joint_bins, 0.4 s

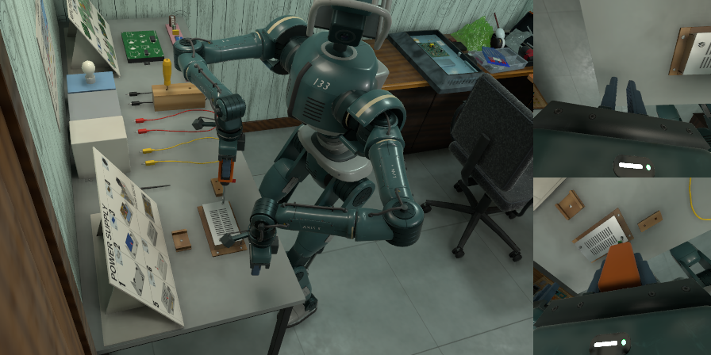R joints 89 11 -85 100 90 -95 -60, 378 32 192, -1 0 -100, -50 -87 0, 42. L joints 88 63 -101 107 85 -78 16, 432 309 99, 1 0 -100, -47 -89 -1, 18. Torso joints 403. Base. Camera 878 861 1129, -44 -56 -70, -85 51 12

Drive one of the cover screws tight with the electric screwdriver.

128 128 128 128 128 128 128 65 128 128 128 128 128 128 128 41 128 128 128 128
